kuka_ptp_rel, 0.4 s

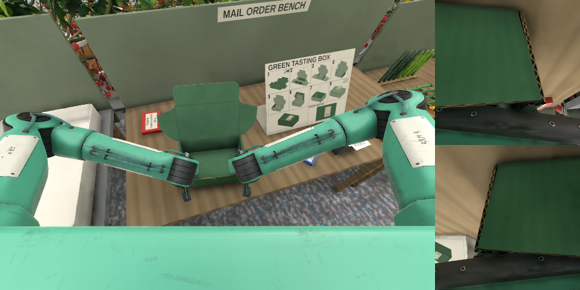R joints 78 28 -118 124 28 -86 101, 475 -105 28, 58 -10 -81, -11 97 -20, 23. L joints 70 33 -111 126 28 -97 106, 453 144 26, 53 23 -82, -11 97 20, 22. Torso joints 639. Base. Head 0 55. Camera 119 0 640, 58 0 -82, 0 -100 0

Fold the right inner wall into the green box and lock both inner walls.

R: PTP_REL {A1 2.56, A2 1.25, A3 2.63, A4 2.55, A5 7.07, A6 0.25, A7 -1.39}
R: GRIP(44.6)
L: PTP_REL {A1 1.40, A2 1.62, A3 3.61, A4 2.94, A5 6.10, A6 -0.28, A7 -1.33}
L: GRIP(40.3)
SET_torso({t1 1.7})
